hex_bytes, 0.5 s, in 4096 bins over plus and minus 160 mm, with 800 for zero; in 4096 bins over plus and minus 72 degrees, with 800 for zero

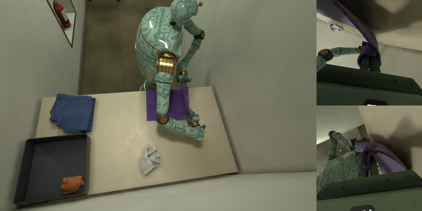R 354 1098 470, -13 29 95, -11 95 -30, 6. L 332 1097 655, 12 28 -95, 98 13 17, 4. Base. Camera 1186, 9 90 42, 100 -10 0

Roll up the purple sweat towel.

7D87FF7FF7FA8025DAF808057DA8068027FE93BFA8800800800
